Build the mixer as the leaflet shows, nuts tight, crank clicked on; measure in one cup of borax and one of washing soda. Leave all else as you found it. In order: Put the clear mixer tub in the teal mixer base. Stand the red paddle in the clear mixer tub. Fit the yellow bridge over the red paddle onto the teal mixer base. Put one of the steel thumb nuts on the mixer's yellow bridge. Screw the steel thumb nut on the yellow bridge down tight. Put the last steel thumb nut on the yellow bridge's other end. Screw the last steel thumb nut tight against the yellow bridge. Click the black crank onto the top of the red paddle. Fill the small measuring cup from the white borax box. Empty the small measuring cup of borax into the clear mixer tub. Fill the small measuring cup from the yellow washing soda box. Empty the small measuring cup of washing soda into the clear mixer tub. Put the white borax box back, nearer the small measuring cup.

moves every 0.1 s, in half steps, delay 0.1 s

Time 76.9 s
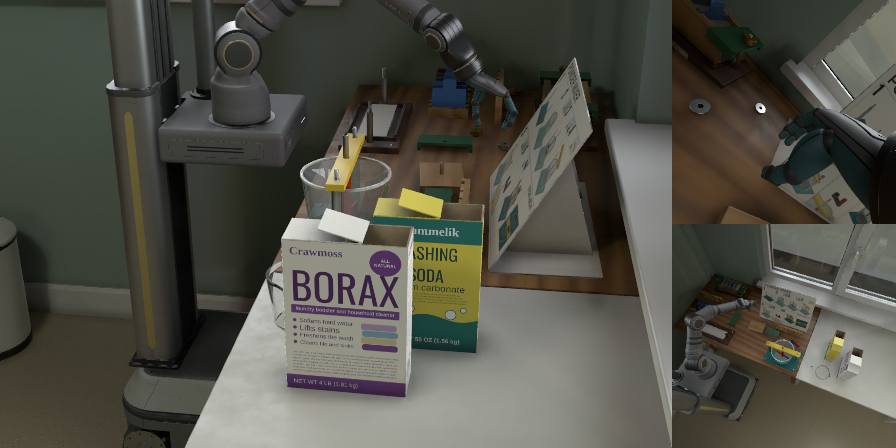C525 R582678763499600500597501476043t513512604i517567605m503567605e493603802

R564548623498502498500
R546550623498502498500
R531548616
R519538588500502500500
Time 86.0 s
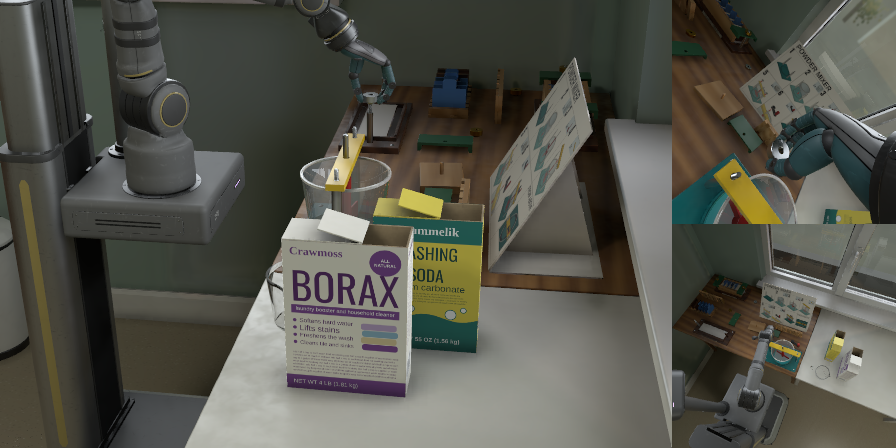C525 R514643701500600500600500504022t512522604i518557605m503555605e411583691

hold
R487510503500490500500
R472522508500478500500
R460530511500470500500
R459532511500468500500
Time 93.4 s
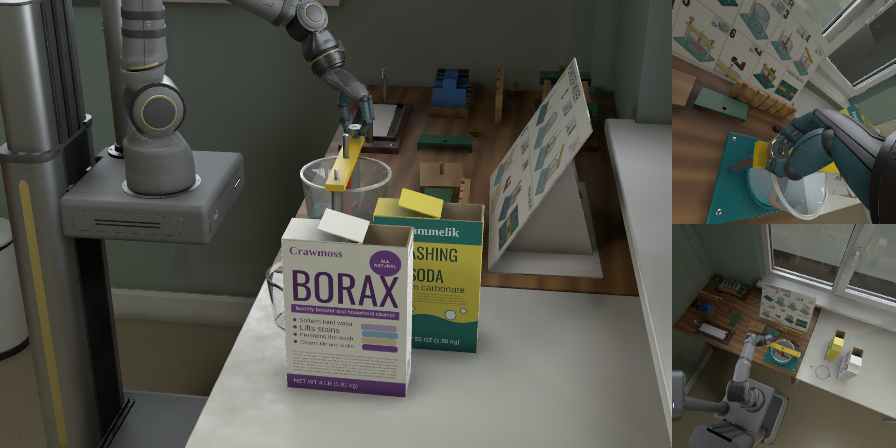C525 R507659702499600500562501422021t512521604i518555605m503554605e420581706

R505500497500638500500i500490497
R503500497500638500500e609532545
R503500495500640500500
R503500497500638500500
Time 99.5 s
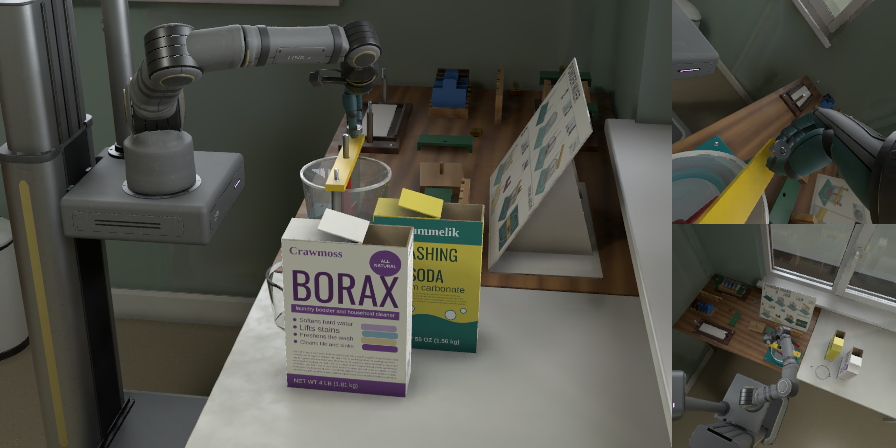C525 R506659702500600499521501598021t514524604i518557605m503558605e428606655

R502496500500650498500t500517494
R504496499500650498500i500488497m500491497
R505496497500648498500
R505498497502640498500
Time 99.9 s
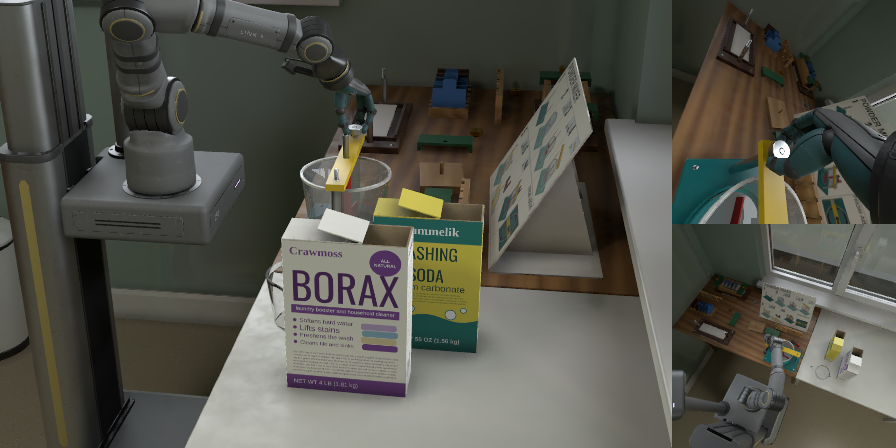C525 R506659703500600499584501554021t514524604i519557605m503558606e412589673

R503502497502634498500
R503504497502628500500
R503504497502626500500
R503504495500632500500
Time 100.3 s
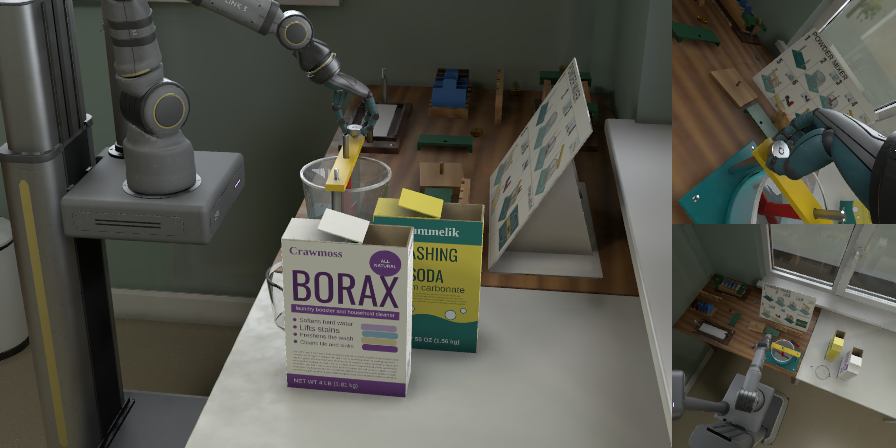C525 R506659703499600500600501495021t514524604i519557605m503558606e408583693

R503502495500638500500
R504502493498646498500
R502502492498648498500
R502500492496650499500
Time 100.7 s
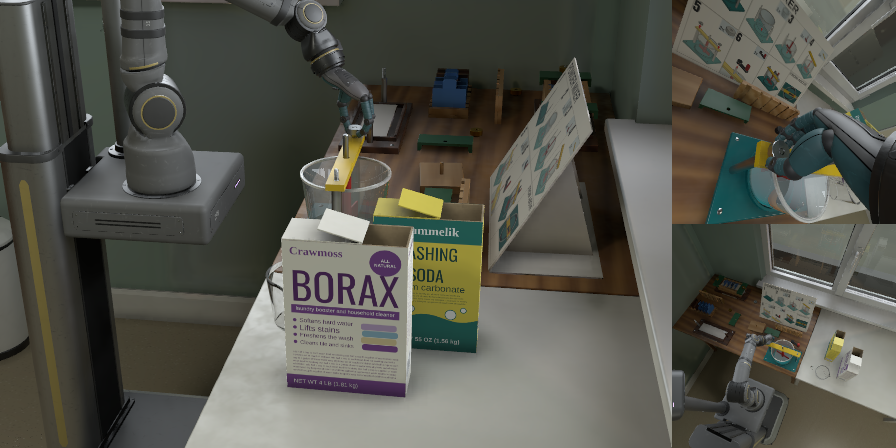C525 R507659703499600501572501430021t514523604i519556605m503557605e414581704

R499500494498650500500t499519494
R499500494498650502500
R497502493498650502500e614538540
R497502495498650502500
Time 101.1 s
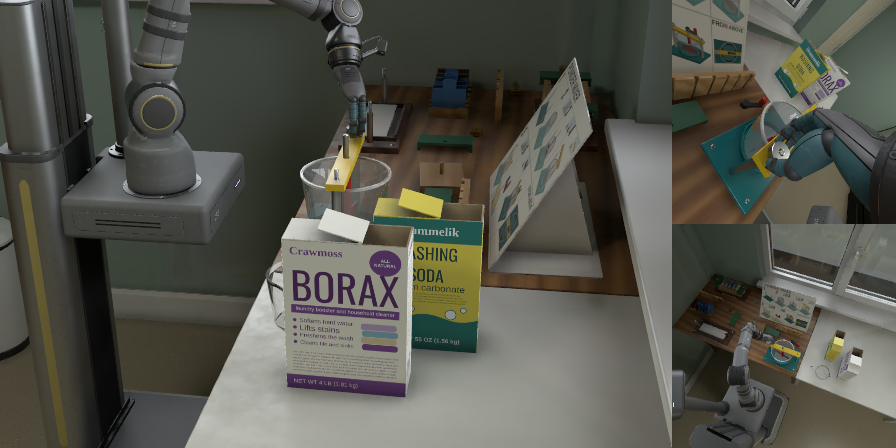C525 R507659702500600501491501400021t513522604i519554605m503556605e435585711

R497500495498650502500
R497500497500648502500
R497500497500646502500
R497500497500612502500
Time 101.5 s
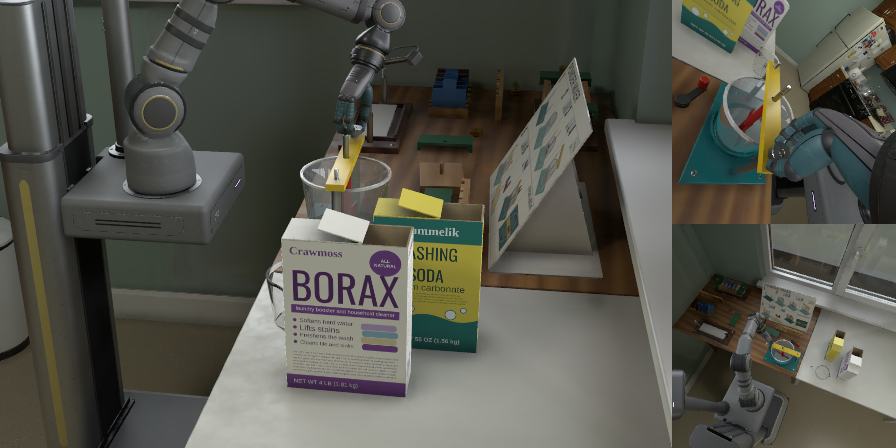C525 R507659702501600500423501437021t512522604i519554605m503556605e450592714

R498500498500570502500
R498500500
hold
hold
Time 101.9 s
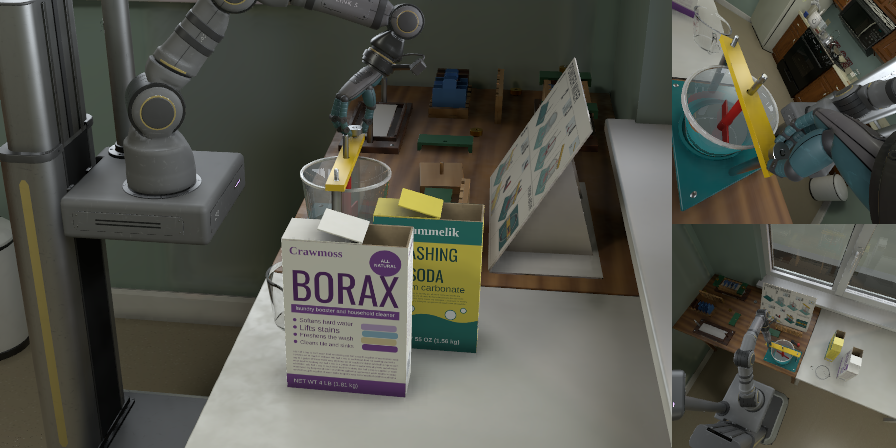C525 R507659702500600500407500463021t511522604i519554605m503556605e454595713

hold
R498500500500492500500t502517495i499493498m501494498
R500500500500478500500t501507498i499497499m500497499
R500500500500442500500t500499500i500501500m500501500
R500500500500404500500
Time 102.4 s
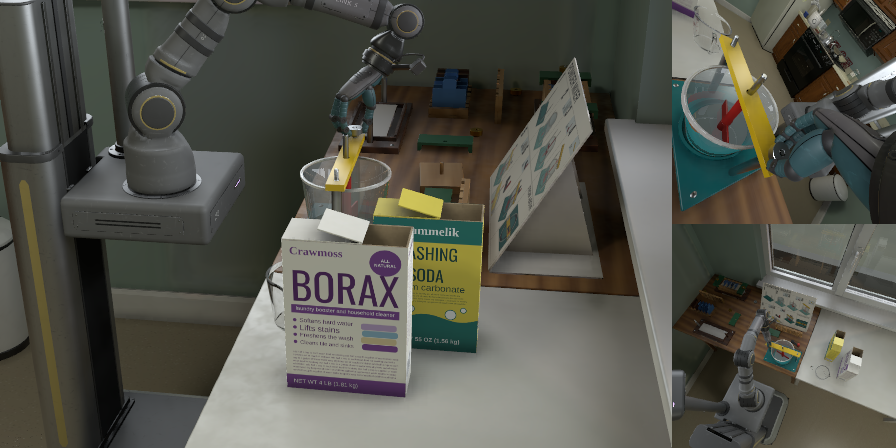C525 R507659702500600500409500458022t512521604i518555605m503557605e453594714

R500500502500372500500t499499500i500502500m500502500
R500498502500358500500t499498500i500502500m500503500
R500498502500352500500i500502500
R500498500500350500500t499499500
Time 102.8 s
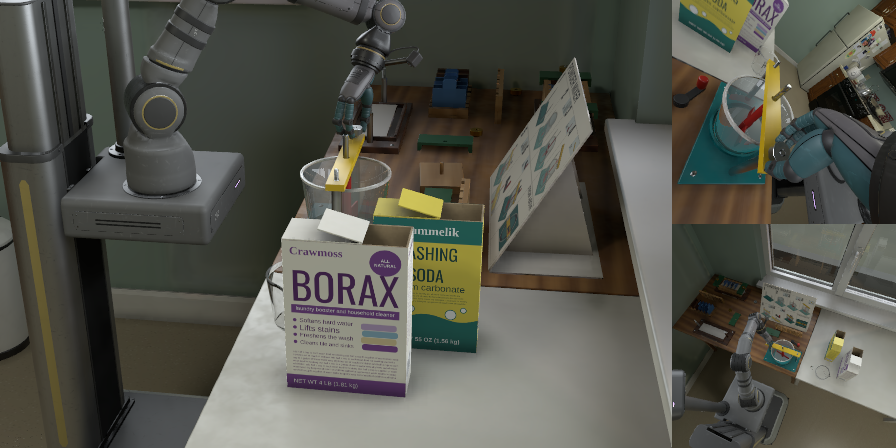C525 R507659702500600500443501418027t512518604i518557605m503559605e445589714

R500498500498350500500i500501500
R500498502498352500500
R500498502498352500500
R500498502500352500500
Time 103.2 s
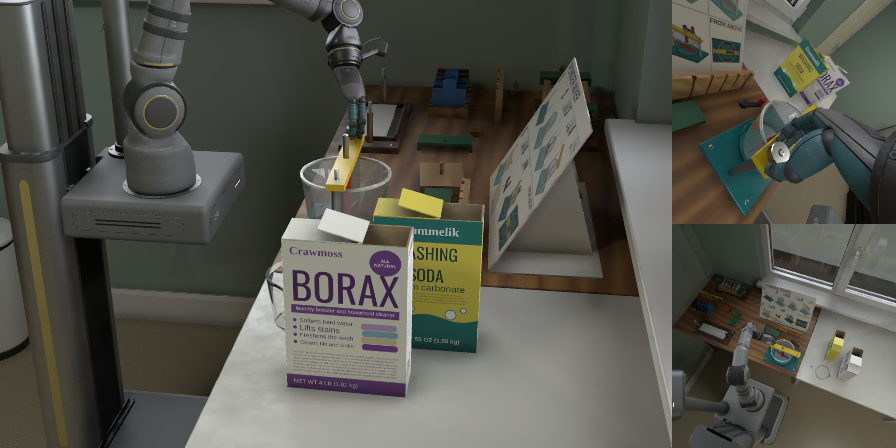C525 R507659702500600500520500402030t511517604i518558605m503560605e428583709

R498500502500352500500t501501500i500501500
R498498502500354500500
R498498500500360498500i500501500e439506443
R500496500500368498500i499501500
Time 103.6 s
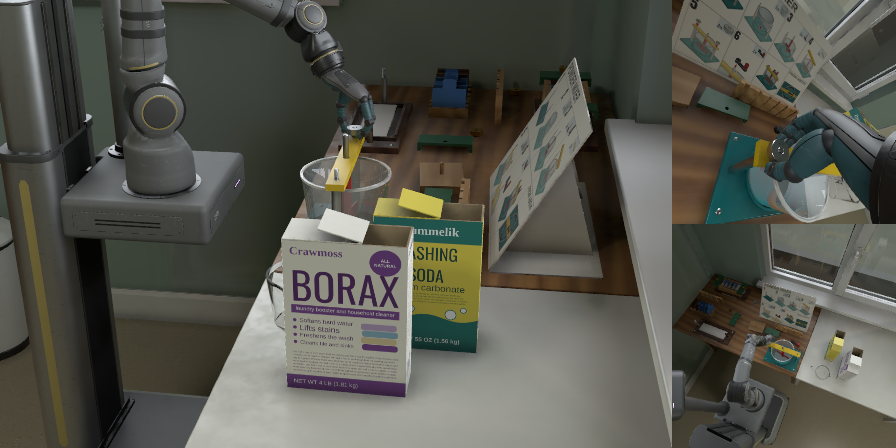C525 R506659703498600500588502453030t512518604i518560605m503560605e410581701

R503496497499370496500e488516401
R503498497498370498500
R503498495498366498500
R501502496500360500500
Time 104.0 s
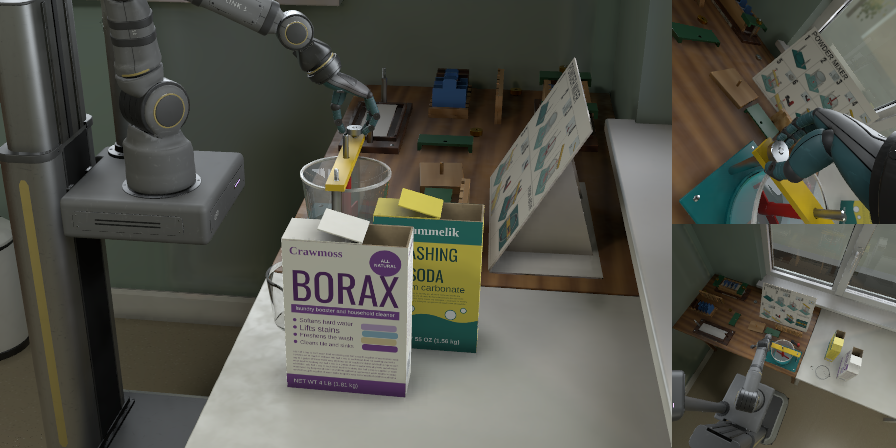C525 R506658703500600500598500520030t512518604i517560605m503560605e409584684

R498506498500354500500
R498510498500352500500
R500510498500352500500
R500508498500352502500
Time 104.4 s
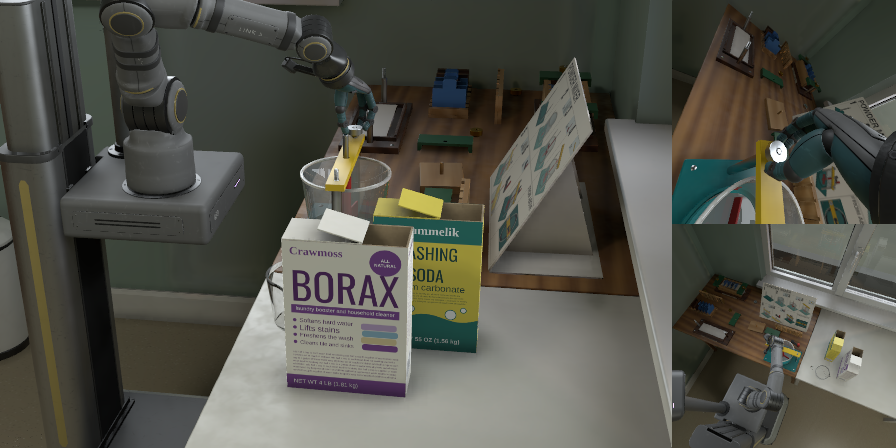C525 R506658703501600500557500582030t512518604i517560605m503560605e421598661

R500506498500352502500
R500504498500352502500
R500502498500352500500
R500500498500352500500
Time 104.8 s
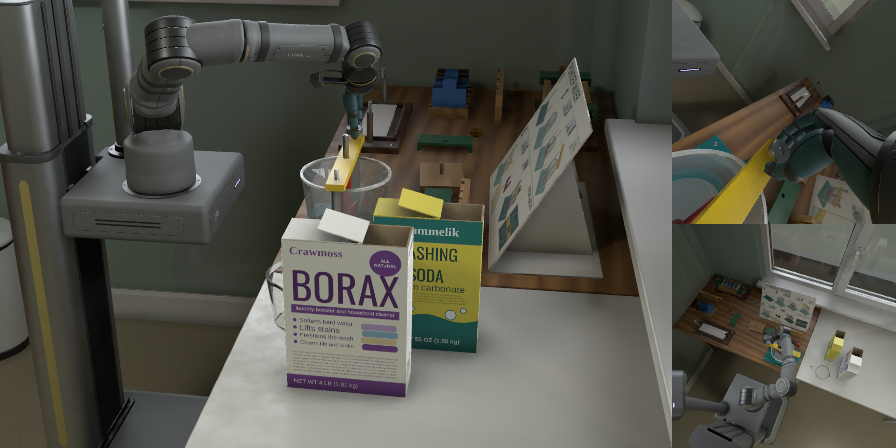C525 R506659702500600500481500598030t512518604i517560605m503560605e441611657

R500498498500372500500
R500498498498412500500
hold
R500498498498484500500
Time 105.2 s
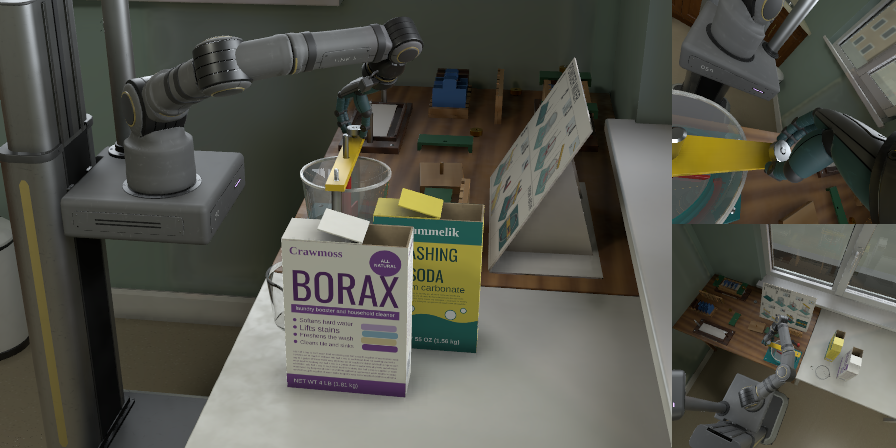C525 R506659702500600501426500568030t512518604i517560605m503560605e454617662

R500498500
hold
hold
hold
hold
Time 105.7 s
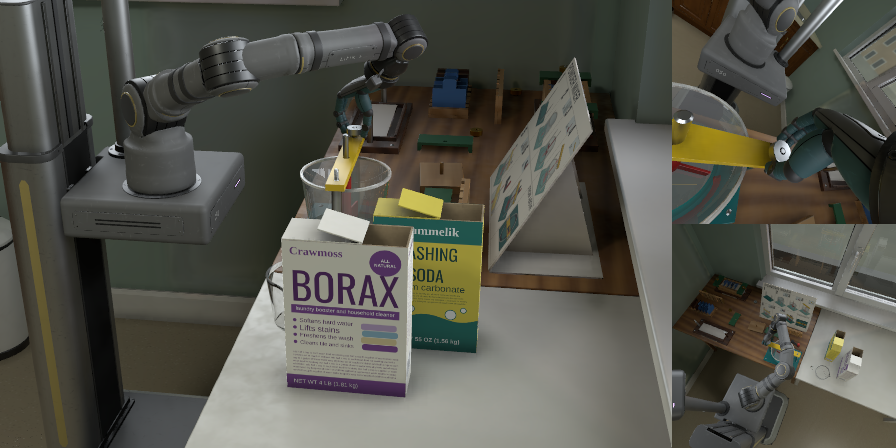C525 R506659702500600500424500565030t512518604i517560605m503560605e454617662

R498498500
hold
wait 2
R500500498500508500500t501502500i500499500m500498500
R500500498500522500500t501505500i500496500m500495500
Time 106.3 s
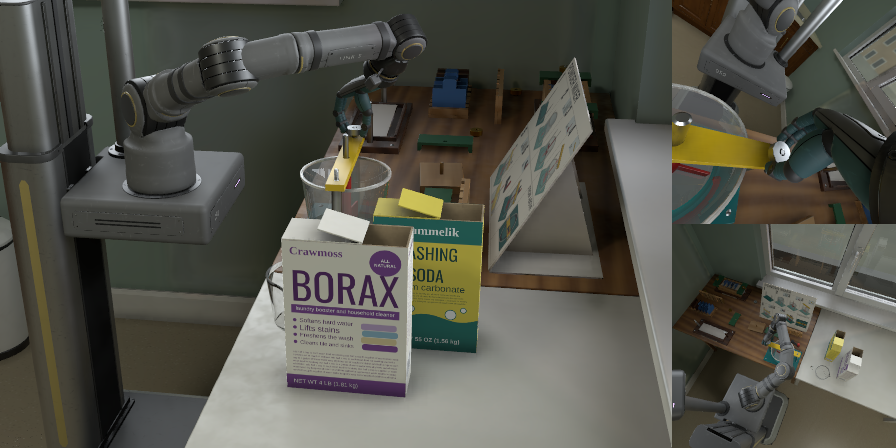C525 R506659702500600500424500565030t512518604i517560605m503560605e454617662

R500500500500558500500m500495500
R498498500500596500500t500504500i500496500m500499500
R498498500500626500500i500499500m500498499
R500498500502642500500t501510497i500495498m500496498
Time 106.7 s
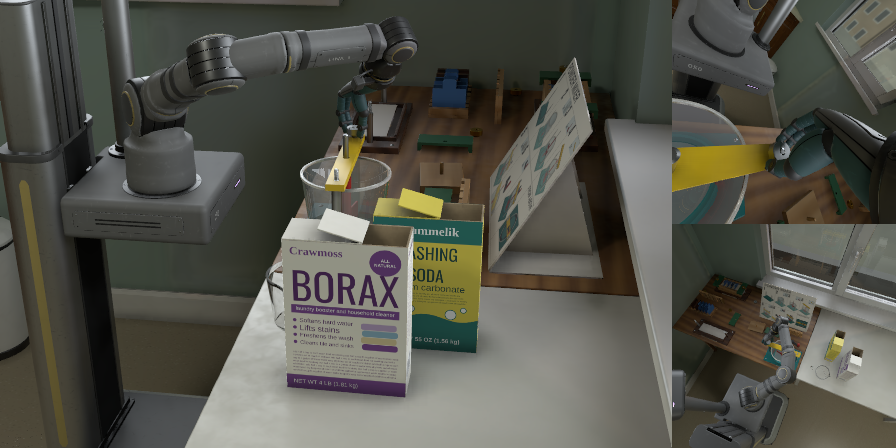C525 R506659702500600499455501589024t513521605i518557605m503559606e446613658

R502498502502646500500t502517495i500490497m500492497
R502498502502648498500t502518494i499488497m501491497e364416520
R502498500502648498500i499488497m501490497
R502498500500650498500
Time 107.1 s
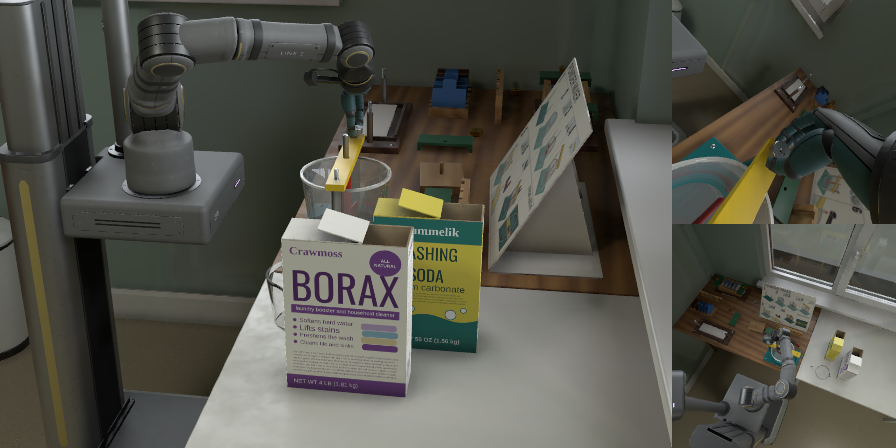C525 R506659703500600499531501595021t514524604i518556605m504558605e425602658

R504498499500650498500m500491497
R504496499500648500500
R503498497502644498500
R503500497502638500500
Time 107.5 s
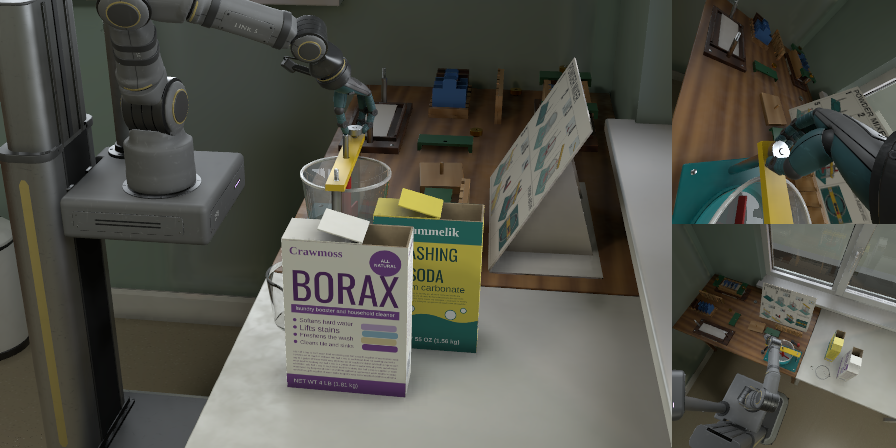C525 R506659703500600499584501554021t514524604i518556605m503557606e413590673

R503504497502630500500
R503504497502624500500t499517495
R503504495500624500500
R501502494500630500500
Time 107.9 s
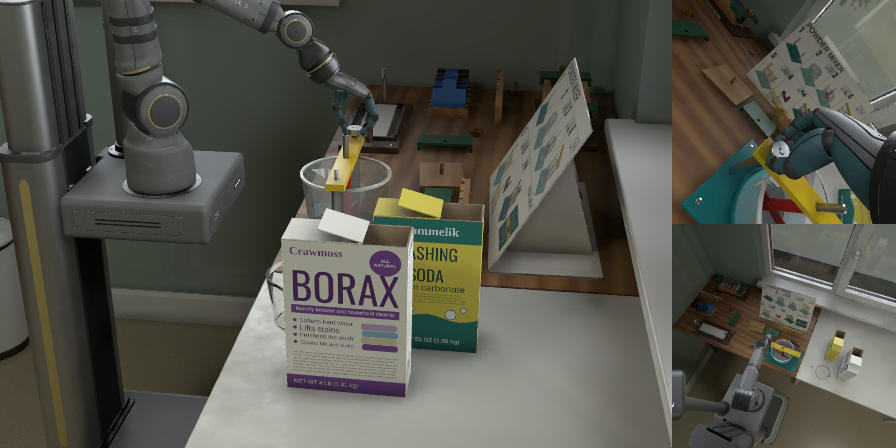C525 R506659703499600500598501479021t515524604i518557605m503557605e408581699

R501502494498640500500
R502502492498646498500
R502502492497648497500t498517494
R500500492496650499500
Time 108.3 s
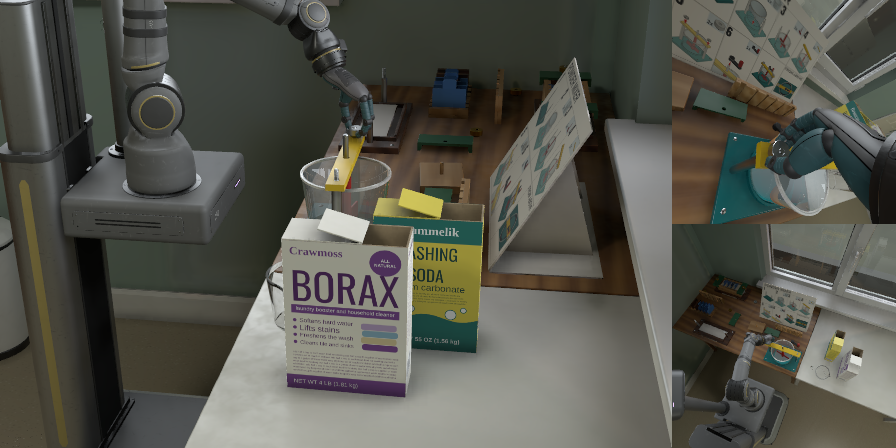C525 R507659703500600501558501419021t515523604i518556605m503557605e419581706

R497500493498650502500
R497502493498650502500e617534537
R495502495498650502500
R495500495498648502500
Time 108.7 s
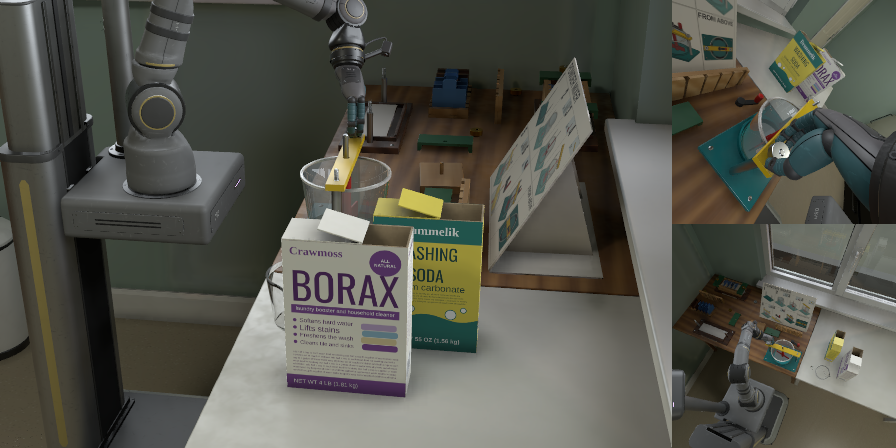C525 R507659702500600501492501400021t514522604i518554605m503556605e432584710

R495500497498648502500t498520493i499491497m501494498
R495500497500648502500
R496500499500636502500
R496500499500596502500
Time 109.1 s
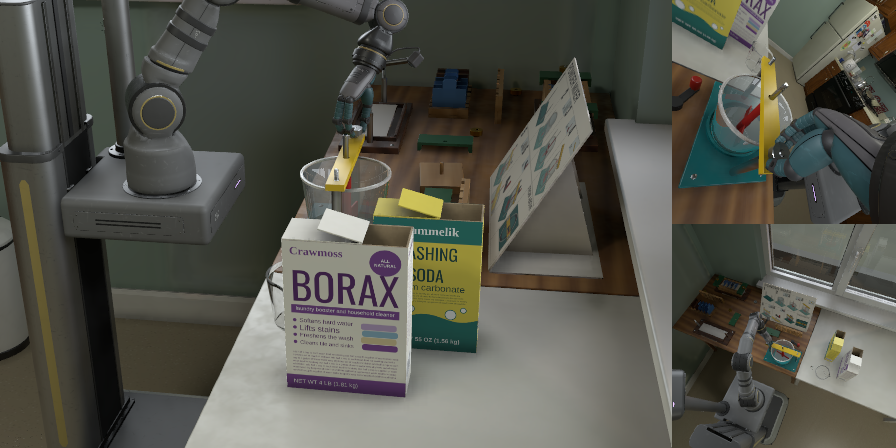C525 R507659702501600500424501435021t512522604i518554605m504556605e448591713

hold
R498500502502520502500
hold
hold
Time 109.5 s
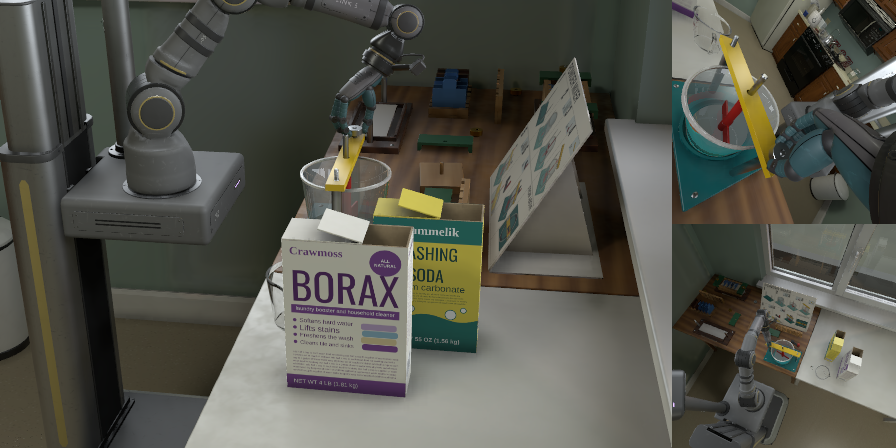C525 R507659702500600500407500463021t511522604i518554605m504556605e454595712

Rt502519494
R498500502500498500500t501513497i500495499m500495499
R498500502500490500500t500503500i500499500m500499500
R500500502500472500500t500499500i500501500m500501500
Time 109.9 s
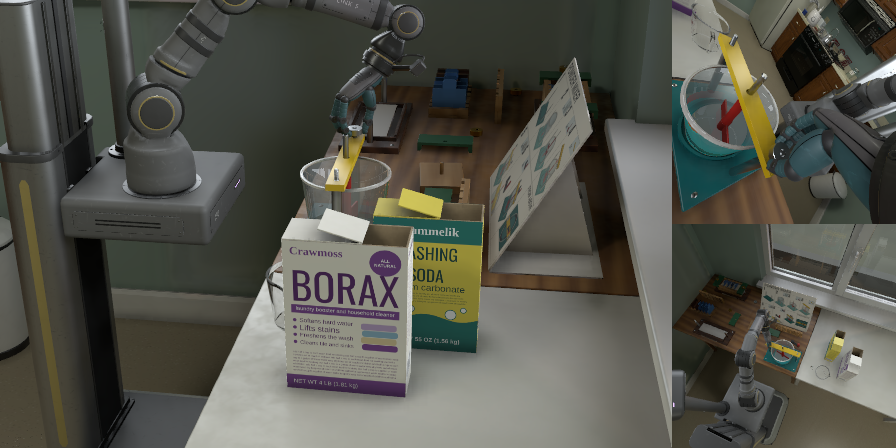C525 R507659702500600500407500462022t512521604i518555605m504557605e454595712

R500500502500434500500t500499500i500501500m500502500
R502500502500396500500t499499500i500502500m500502500
R500498502500368500500t499498500i500502500m500503500
R500498502500356500500i500502500
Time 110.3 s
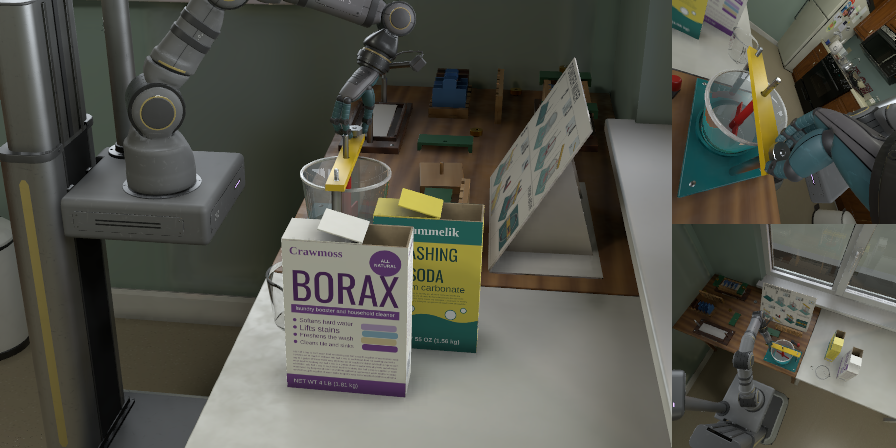C525 R507660702501600501431501427027t512518605i518557605m504559605e448591713

R500496502500352502500t499499499
R500496502498352500500
R502498502498352500500
R500498502498352500500t500501500
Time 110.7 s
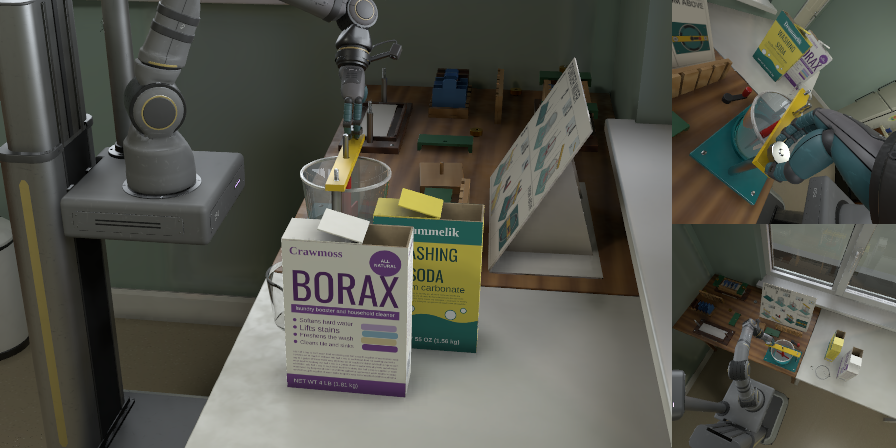C525 R507659702500600501503501400030t511517604i518558605m504561605e432584710

R500500502500352500500
R498500502500352500500t501501501i500501500
R498500502500352500500
R498498500500354498500i500501500
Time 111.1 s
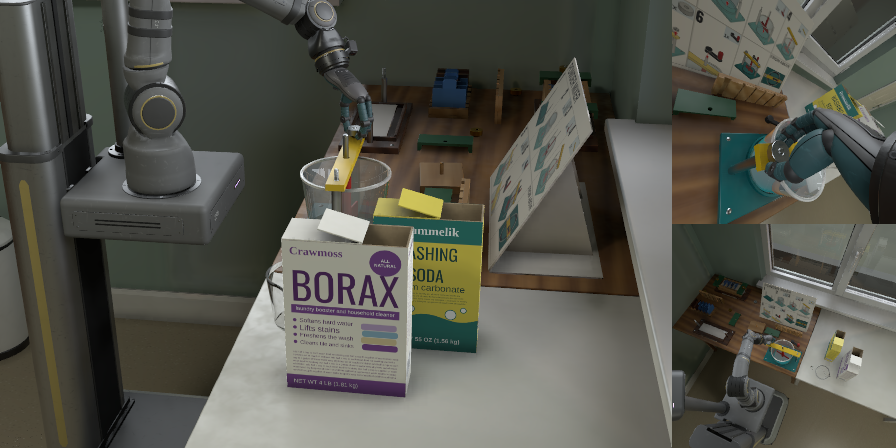C525 R507659703499600500566501425029t511518604i518559605m504561605e419581706

R500496500500362498500t501500500i500501500e445506446
R502496498501372496500
R502496498499376496500
R501498496498376498500e509522387
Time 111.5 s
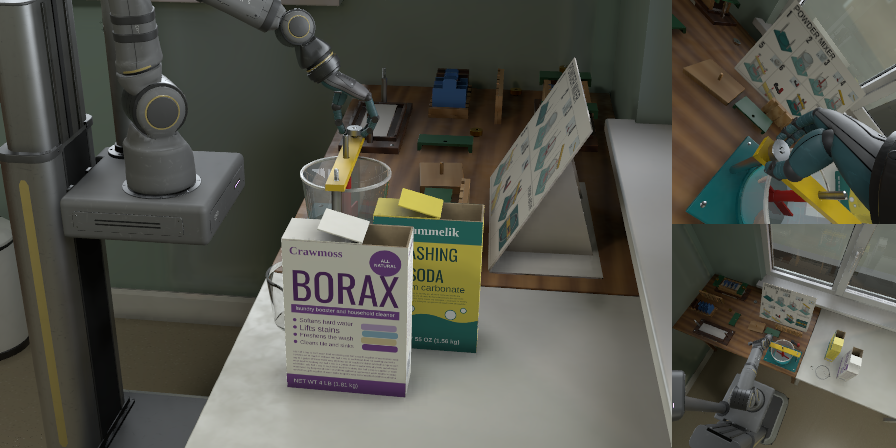C525 R506659703499600501599501489030t512518604i518560605m504561605e408582699

R501498494498370498500
R501500496500364500500e549558341
R500506498500356500500
R500510498500352500500
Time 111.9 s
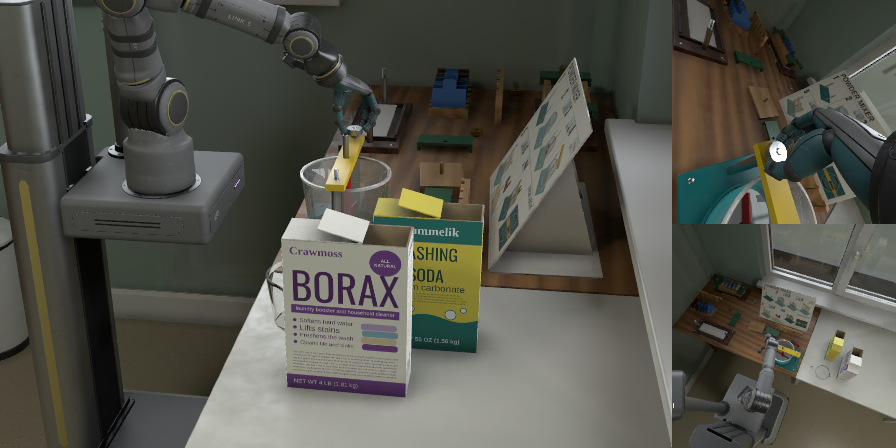C525 R506658703501600500584500554030t512518604i518560605m504561605e410586680

R501510496500350502500
R501508496500352502500
R500506498500352502500
R500504498500352500500
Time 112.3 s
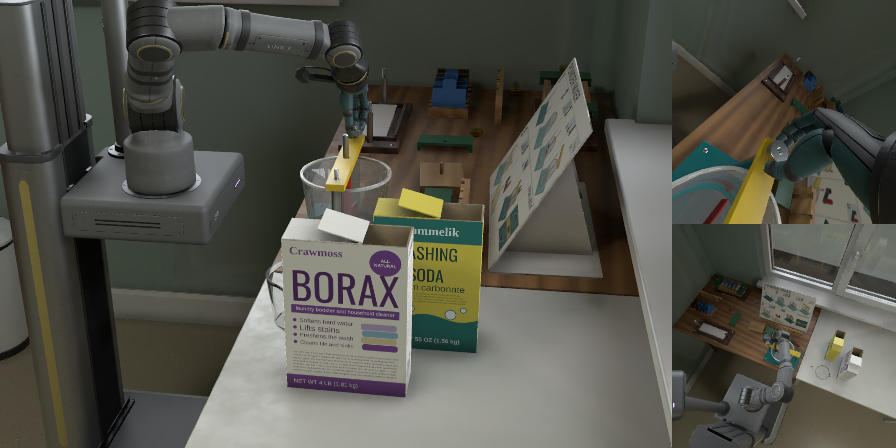C525 R506659702500600500511500599030t512518604i518560605m504561605e431604658

R500504498500352500500i500501500e631562520
R500502498498352500500
R500500500498372500500
R500496500498414500500
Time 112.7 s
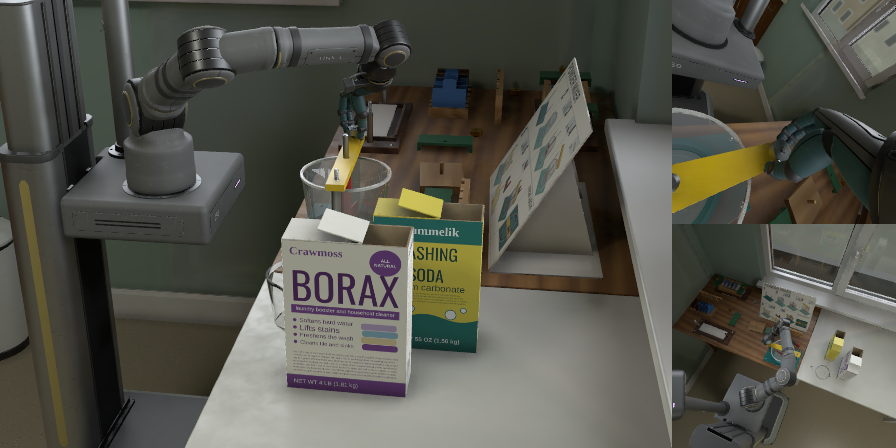C525 R506660702501600500438500578030t512518604i518561605m504561605e450613661

R500496500500456502500
hold
hold
hold
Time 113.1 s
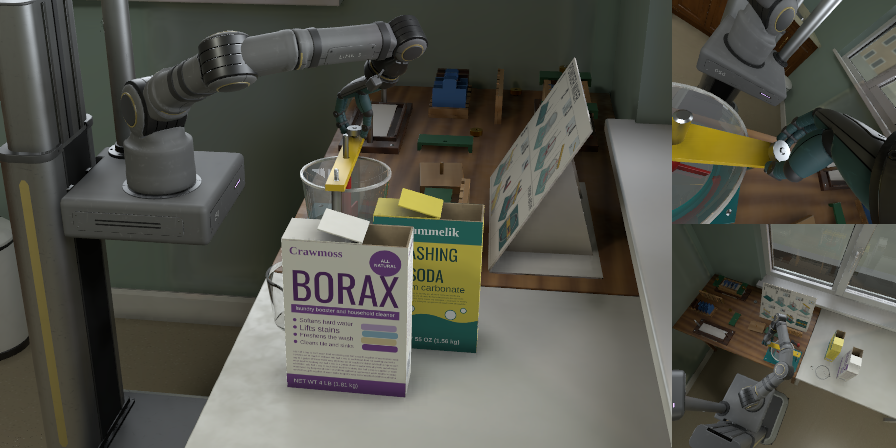C525 R506659702500600500424500565030t512518604i518561605m504561605e454615664

hold
R500498500500508498500t500505500i500496500m500495500
R498498500500522498500
R498498500500558500500t500505500i500496500m500495500
R498500500500596500500t500499500i500496500m500500499
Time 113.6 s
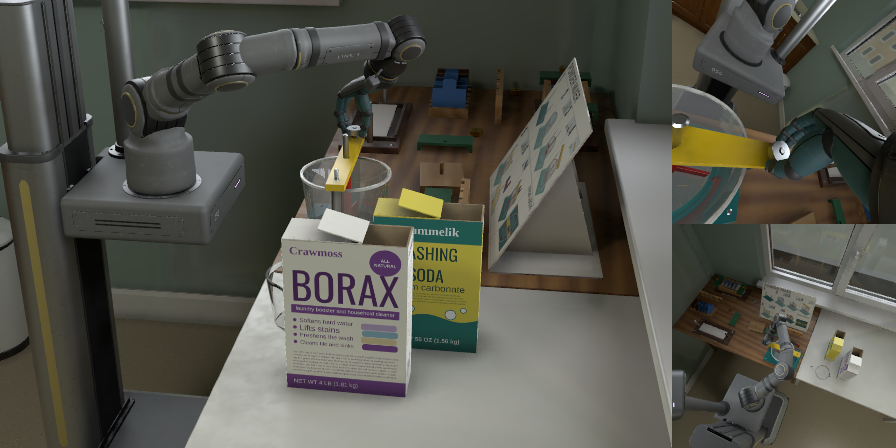C525 R506659702500600500428500569025t512520605i518558605m504558606e453615663

R500500500500626500500t501505499i500498500m500498499e396448468
R500498500500642500500t503513496i499494498m500495498
R500498500500648500500t503520494i499490497m500492498
R502498500502650500500t502520493i499489496m500492497
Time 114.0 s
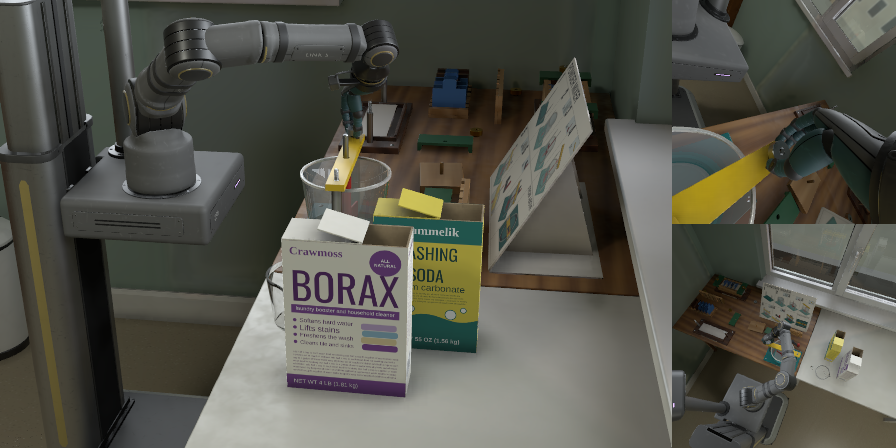C525 R506659702500600499492501600022t513523604i518557605m504557605e435606658

R502498500502650498500t501519494i499488496m500491497
R502498500502648498500
R504496501500648498500
R504498499500646500500
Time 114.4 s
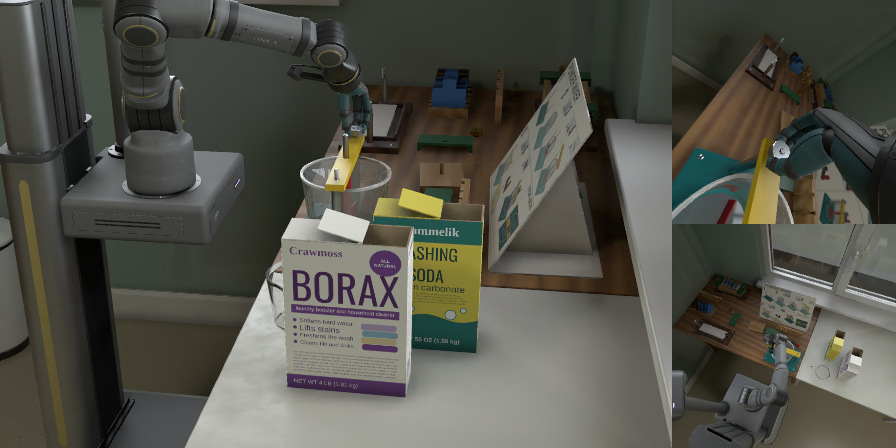C525 R506659703500600500558500582021t513523604i518556605m503557605e420595665

R504500499500642500500e441434653
R503502497502634500500
R503502497502626498500
R503502497500620498500
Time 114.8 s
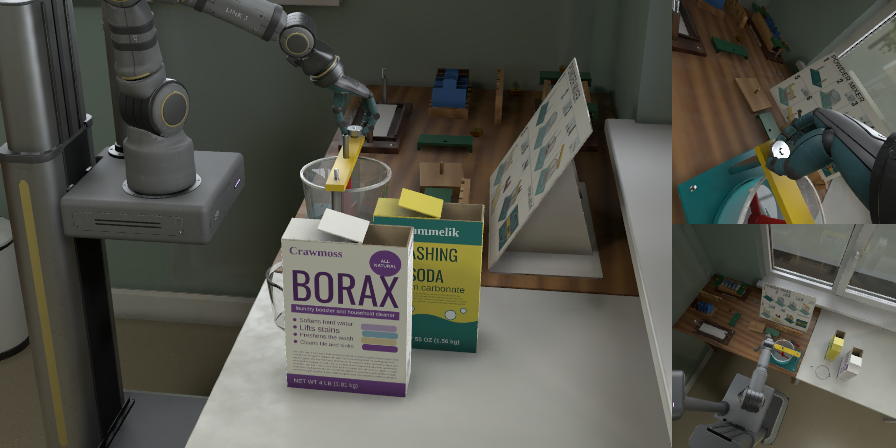C525 R506659703500600500599500512021t514523604i518556605m503557605e408583692

R503502497500620500500
R503500497500628500500
R503500495498638500500
R503500495498646500500t499518494
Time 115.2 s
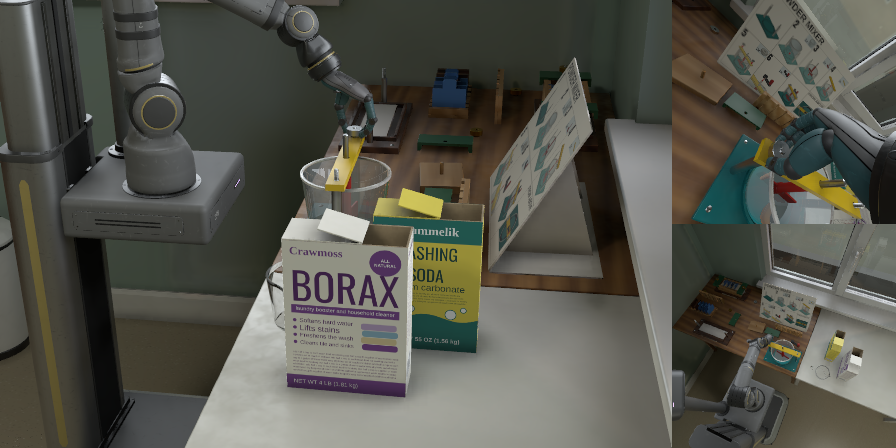C525 R507659703499600501586502448021t514523604i518556605m503557605e412581703

R501498494496648499500
R501498494496650499500
R499498494496648499500
R499498494498648502500
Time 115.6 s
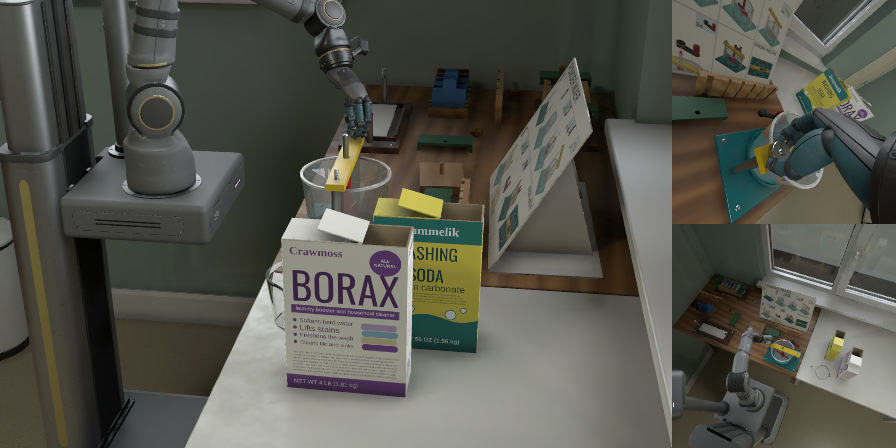C525 R507660703500600501533501406021t513522604i518555604m503556605e423582707

R497498495498648502500e611540534
R497500495500650502500t500520494i500491498m501493498
R497498497498648502500
R497498497500648502500
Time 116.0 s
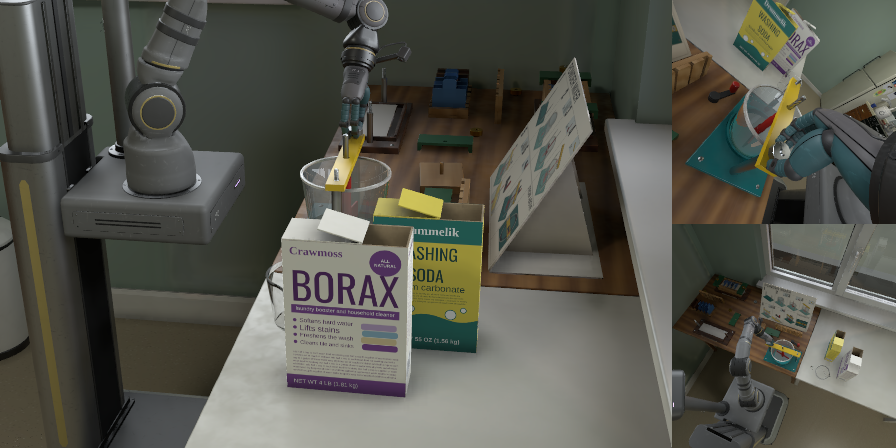C525 R507660702501600501447501415021t511522604i518554605m504556605e444589713

R496498499500638502500
R498498500500600502500
Rt503521494
R498498502500522502500
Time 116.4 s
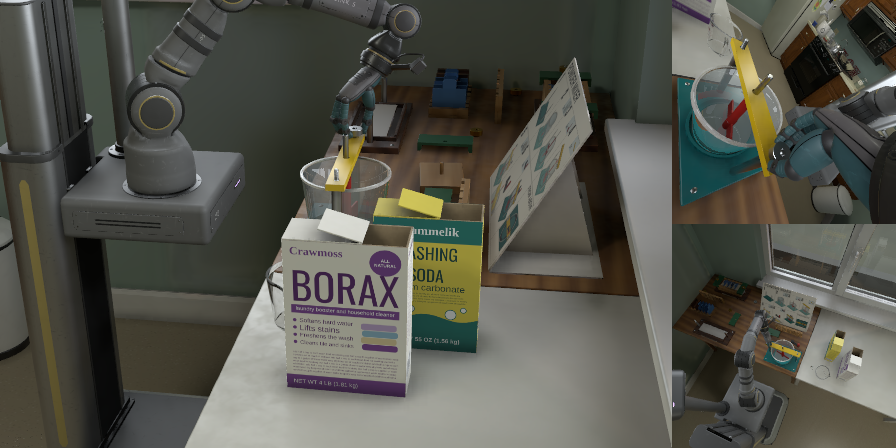C525 R507660702501600500408501460021t510522604i519554605m504557605e454595712

hold
hold
hold
R500500498500500500500t504520493
